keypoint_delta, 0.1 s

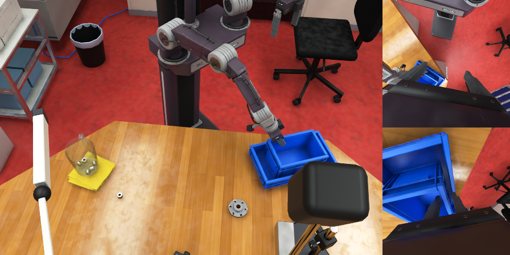R 395 1268 904, 48 87 13, -25 0 97, 34. L 373 879 1176, 0 100 0, 78 0 62, 110. Camera 1373, 0 79 61, 100 0 0

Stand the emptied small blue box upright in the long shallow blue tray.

R491465498505500478494500522 L500500500500500500500500500
